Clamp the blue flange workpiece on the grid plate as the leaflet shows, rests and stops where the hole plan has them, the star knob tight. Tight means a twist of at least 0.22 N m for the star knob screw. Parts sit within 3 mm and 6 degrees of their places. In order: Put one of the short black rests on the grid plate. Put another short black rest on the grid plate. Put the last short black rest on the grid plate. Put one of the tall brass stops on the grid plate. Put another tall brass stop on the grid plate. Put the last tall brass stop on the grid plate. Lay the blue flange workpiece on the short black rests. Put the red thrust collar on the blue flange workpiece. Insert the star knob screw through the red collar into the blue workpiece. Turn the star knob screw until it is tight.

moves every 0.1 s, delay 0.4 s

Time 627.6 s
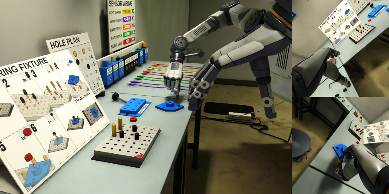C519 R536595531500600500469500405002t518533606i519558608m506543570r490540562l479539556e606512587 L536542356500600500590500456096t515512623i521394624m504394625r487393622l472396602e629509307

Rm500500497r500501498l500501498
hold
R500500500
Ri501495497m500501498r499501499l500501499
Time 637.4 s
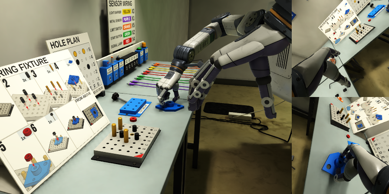C519 R526601513500600500426500433029t516516607i516577607m506543574r490540566l479539559e597526586 L536542356500600500590500456096t515512623i521394624m504394625r487393622l472396602e629509307

hold
hold
Rt501506499i501495500
hold
Ri501495500
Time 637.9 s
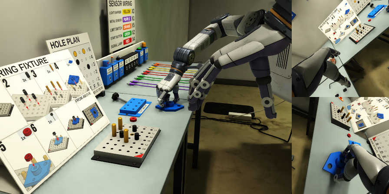C519 R526603513500600500426500433029t516516607i516577607m506543574r490540566l479539559e596527586 L536542356500600500590500456096t515512623i521394624m504394625r487393622l472396602e629509307

Rt500502500i500495500
Ri500495500
Rt500500501i501495500
Rt500499500i500499500
Rt500503499i500497499r500501499l500500499
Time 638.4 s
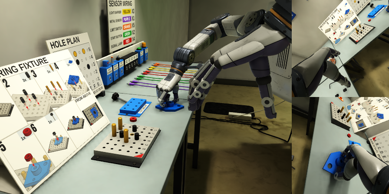C519 R526603513500600500426500433021t517522606i517572607m506543574r490540566l479539559e596527586 L536542356500600500590500456096t515512623i521394624m504394625r487393622l472396602e629509307

Rt500507498i500495498m500500497r500500497l500500497
Rt500509498i501493497
R500498500m500500497r500500497l501500497
R500496500t501509498i501491497m500500497r500500497l501501498
R500491500t501510497m500500497r500500497l501501498
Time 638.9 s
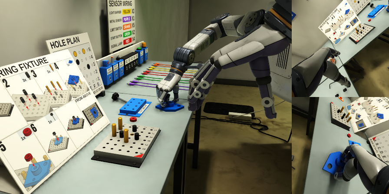C519 R526603513500600500426500433018t517523606i517568608m506543574r490540565l479539559e596527586 L536542356500600500590500456096t515512623i521394624m504394625r487393622l472396602e629509307

R500485500i502490497m500500497r500500497l500500498
R500483500i502489496m500500497r500500497l500500498
R500486500t501511496m500500497l500500498
R500491500t502512495i502488494m500500497r500501498l500501498
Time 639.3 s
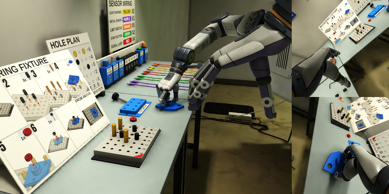C519 R526602513500600500426500433016t517524607i517568608m506543569r490540561l479540555e597527586 L536542356500600500590500456096t515512623i521394624m504394625r487393622l472396602e629509307

Rm500501498
Rm500501498l500501499
Rr499501499l500501499
hold
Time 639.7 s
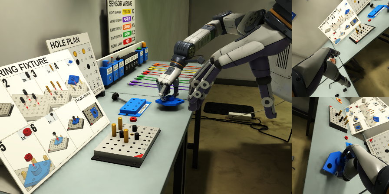C519 R526596513500600500426500433016t517524607i517568608m506543565r491540558l479540553e598524587 L536542356500600500590500456096t515512623i521394624m504394625r487393622l472396602e629509307

R500499499
R499498495500496500500t500512496m500501499r500502499
R497498488500491500500
R494497478500483500500
R492495469500476499500
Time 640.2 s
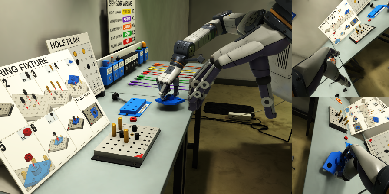C519 R526595513500600500426500433016t518524607i517568608m506544563r490541557l478542551e598524587 L536542356500600500590500456096t515512623i521394624m504394625r487393622l472396602e629509307

R490493463499472499500
R490493460499470500500e458537480
R490493459500468500500
R489493459500468500500
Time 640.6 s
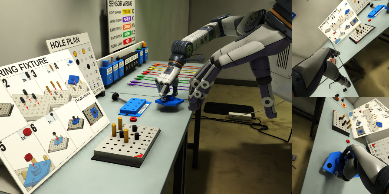C519 R525595508500600500435500424017t517524607i517568608m506545562r490543556l478542551e594529586 L536542356500600500590500456096t515512623i521394624m504394625r487393622l472396602e629509307

R488493460500469500500
R486493461500469500500
R484493462500469500500
R483494464500469499500
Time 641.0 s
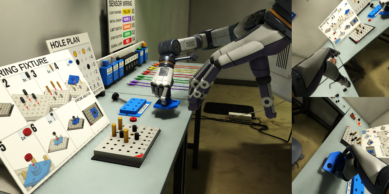C519 R520592492501600500473500404017t517524607i517568608m506545562r490543556l478542551e577545578 L536542356500600500590500456096t515512623i521394624m504394625r487393622l472396602e629509307

R480493465500469500500
R478493465500469500500
R476493466500469500500
R475493467500469500500
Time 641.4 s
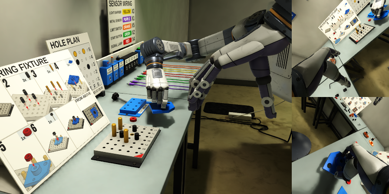C519 R514589476501600500518500402017t517524607i517568608m506545562r490543556l478542551e556554562 L536542356500600500590500456096t515512623i521394624m504394625r487393622l472396602e629509307

R474493467501469501500
R474494467501469501500e473475434
R475495468500470500500e478467434
R477496471500473500500e485463437
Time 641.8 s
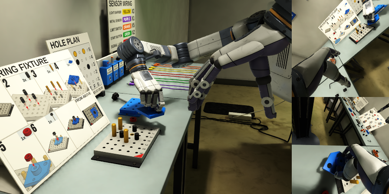C519 R505587462502600500559499419017t517524607i517568608m506545562r490543556l478542551e538555539 L536542356500600500590500456096t515512623i521394624m504394625r487393622l472396602e629509307

R485501482501483501500e493475457
R493506492500492501500e498488480
R498506500e499496496
R499502501500499501500e499496499
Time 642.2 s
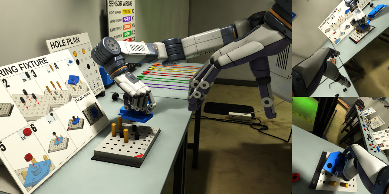C519 R494584448502600501589499454017t517524607i517568608m506545562r490543556l478542551e526545511 L536542356500600500590500456096t515512623i521394624m504394625r487393622l472396602e629509307

Re499497500
hold
hold
hold
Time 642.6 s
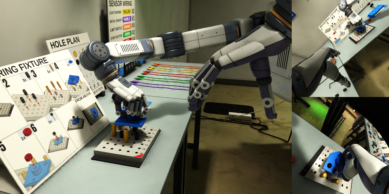C519 R490586443501600502595499469017t517524607i517568608m506545562r490543556l478542551e524538500 L536542356500600500590500456096t515512623i521394624m504394625r487393622l472396602e629509307

R500500501e499496501
hold
hold
hold
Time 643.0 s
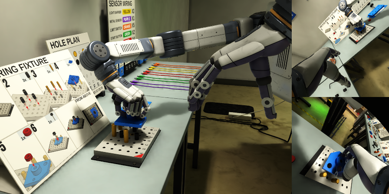C519 R490586443500600502595500469017t517524607i517568608m506545562r490543556l478542551e524537500 L536542356500600500590500456096t515512623i521394624m504394625r487393622l472396602e629509307

R500500499499501500500
R500501499499501501500
R500503499
R500505500
